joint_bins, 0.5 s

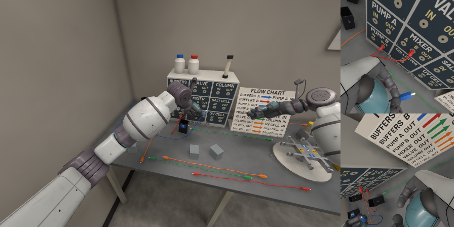R joints 52 51 4 87 95 -91 78, 721 -450 1043, 3 99 -16, 56 -15 -81, 7, tips 24 39 133, 27 77 135, 8 55 93. L joints 84 10 -53 92 49 -82 111, 771 -224 991, -12 -80 -59, -74 -33 59, 0, tips 24 -48 134, 28 -64 135, 9 -56 79. Torso joints 441. Base. Camera 222 -6 1413, 81 -6 -58, -7 -100 0

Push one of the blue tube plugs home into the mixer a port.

128 128 128 128 128 128 128 13 128 128 128 128 128 128 128 128 128 129 122 142 111 128 111 182 0 128 126 126 128 130 126 128 128 128 128 128 128 128
